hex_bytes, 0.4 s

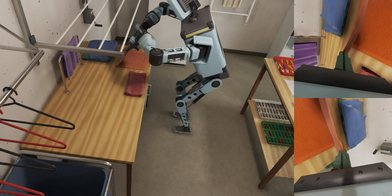R -67 1046 1900, -67 74 9, -73 -67 10, 3. L -102 1046 1675, -67 74 7, 73 68 -9, 3. Base. Camera 1994, 4 69 73, 100 -6 0

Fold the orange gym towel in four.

7ED5537C981A7F77F6FE9802AB87B87EB80E7F4FFF800800800
